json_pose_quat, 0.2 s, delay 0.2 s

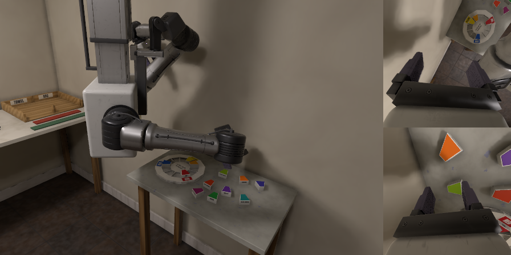R 526 23 879, 33 9 -94, -59 -75 -28, 59. L 130 374 1297, 50 -4 -87, -39 -90 -18, 94. Base. Camera 181 -1030 1534, 12 91 -41, 99 -11 5
{"right": {"position": [0.526, 0.023, 0.879], "rotation": [0.101, -0.926, 0.336, -0.141], "gripper": 0.059}, "left": {"position": [0.130, 0.374, 1.297], "rotation": [0.037, -0.941, 0.219, -0.256], "gripper": 0.094}, "base": [0.000, 0.000, 0.000]}

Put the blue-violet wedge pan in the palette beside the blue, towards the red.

{"right": {"position": [0.629, -0.041, 0.864], "rotation": [0.043, -0.970, 0.143, -0.192]}, "left": {"position": [0.129, 0.374, 1.297]}}
